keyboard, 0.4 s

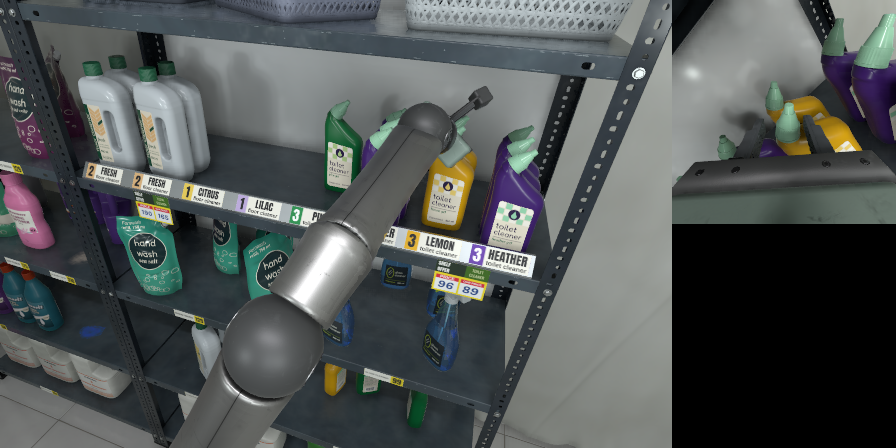R 225 283 757, 41 35 84, 63 55 -54, 51. Base. Camera 1240, 2 54 84, 100 -3 0

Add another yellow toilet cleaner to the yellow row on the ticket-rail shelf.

> d2 r6 s4
